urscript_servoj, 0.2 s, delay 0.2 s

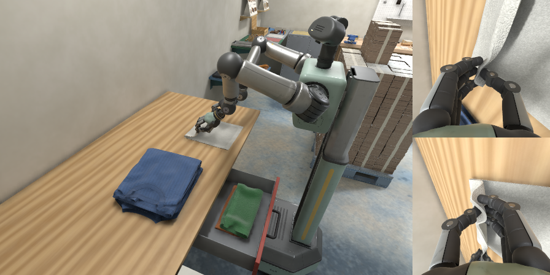R joints 107 16 -124 115 -62 -39 6, 587 -73 923, 68 0 -74, -74 -1 -68, 2, tips 0 -7 144, 23 2 144, 0 12 147, -23 4 145. L joints 116 17 -137 118 -47 -37 -164, 595 119 922, 68 0 -74, -72 -22 -66, 1, tips 0 5 143, 23 -6 145, 0 -14 148, -23 -3 144. Torso joints 725. Base. Camera 128 1176 1635, 31 -77 -55, -92 -39 3
servoj([1.8714, 0.2751, -2.1630, 2.0107, -1.0787, -0.6854, 0.1091]) # right
rq_move(251) # right
set_thumb([0.000, -0.007, 0.144]) # right
set_index([0.023, 0.002, 0.144]) # right
set_middle([0.000, 0.012, 0.147]) # right
set_ring([-0.023, 0.004, 0.145]) # right
servoj([2.0253, 0.2962, -2.3988, 2.0612, -0.8233, -0.6444, -2.8620]) # left
rq_move(252) # left
set_thumb([0.000, 0.005, 0.143]) # left
set_index([0.023, -0.006, 0.145]) # left
set_middle([0.000, -0.014, 0.148]) # left
set_ring([-0.023, -0.003, 0.144]) # left
set_torso([0.725])
set_base([0.000, 0.000, 0.0000])

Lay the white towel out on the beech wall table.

servoj([1.8060, 0.2369, -2.1980, 2.0493, -1.1164, -0.8010, 0.2098]) # right
rq_move(255) # right
set_thumb([0.000, 0.002, 0.139]) # right
set_middle([0.000, 0.003, 0.144]) # right
set_ring([-0.023, 0.002, 0.144]) # right
servoj([1.9622, 0.2493, -2.4330, 2.0948, -0.8405, -0.7563, -2.8409]) # left
rq_move(255) # left
set_thumb([0.000, -0.002, 0.140]) # left
set_index([0.023, -0.004, 0.144]) # left
set_middle([0.000, -0.001, 0.144]) # left
set_base([0.000, 0.000, -0.0001])
